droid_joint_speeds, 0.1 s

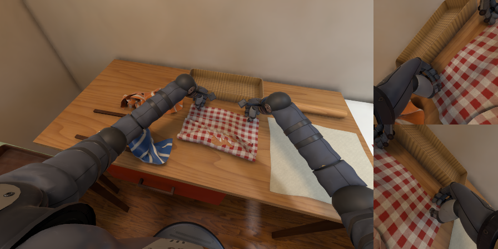R joints 46 24 -47 82 30 -68 29, 651 -128 855, 1 0 -100, 98 19 1, 15, tips 15 34 123, 21 64 125, 4 65 125, -12 63 122, -28 65 109. L joints 46 17 -42 76 29 -67 19, 666 99 854, 1 -1 -100, -96 29 -1, 10, tips 16 -36 123, 21 -60 124, 4 -62 124, -12 -60 122, -27 -62 109. Torso joints 704. Base. Head 15 52. Camera 121 20 1409, 60 16 -79, 26 -97 0

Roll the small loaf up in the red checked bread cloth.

[0.00, 0.00, 0.00, 0.00, 0.00, 0.00, 0.00, 1.00, 0.000, 0.000, 0.000, 0.000, 0.000, 0.000, 0.000, 0.000, 0.000, 0.000, 0.000, 0.000, 0.000, 0.000, 0.000, 0.05, -0.02, -0.01, -0.03, 0.02, -0.08, -0.01, 0.82, -0.001, -0.024, -0.001, -0.001, 0.022, 0.000, 0.001, 0.019, 0.002, 0.000, 0.018, 0.000, 0.000, 0.018, 0.000, 0.000, 0.000, 0.000, 0.00, 0.00, 0.00]
